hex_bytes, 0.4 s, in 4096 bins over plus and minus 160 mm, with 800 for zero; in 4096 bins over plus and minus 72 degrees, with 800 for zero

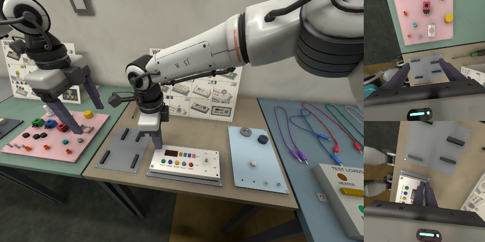R -80 402 293, 0 100 0, 0 0 100, 7. L -289 302 323, 0 100 0, 14 0 99, 101. Base. Camera 450, 0 70 71, 100 0 0

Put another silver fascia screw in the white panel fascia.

80A7FE800801805806D46800800800800800800364800800800
